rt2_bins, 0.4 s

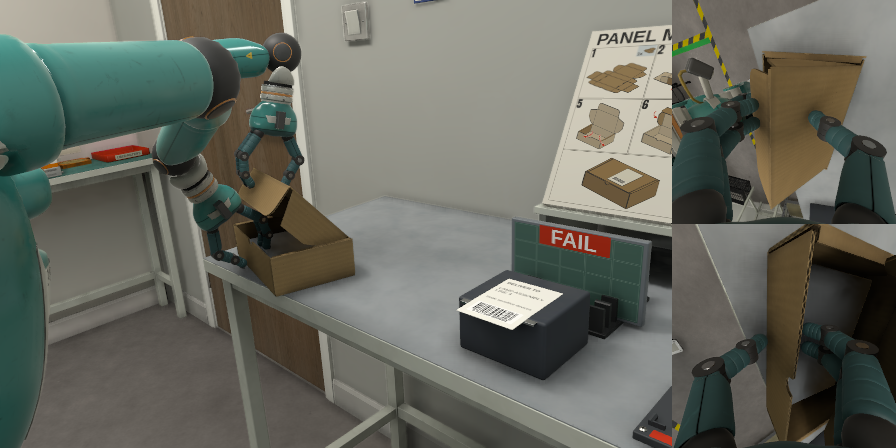R 527 141 837, 47 -7 -88, 87 -13 47, 37, tips 0 -27 145, 12 28 146, -12 27 146. L 587 147 961, -24 7 -97, 93 -27 -25, 54, tips 0 36 145, 12 -35 146, -12 -35 146. Base. Camera 28 -726 1192, 60 74 -31, 75 -65 -9

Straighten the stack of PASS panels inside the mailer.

0 119 105 140 127 121 127 182 128 126 128 128 129 128 128 130 129 128 128 128 128 128 128 147 128 128 128 128 128 128 128 128 128 128 128 128
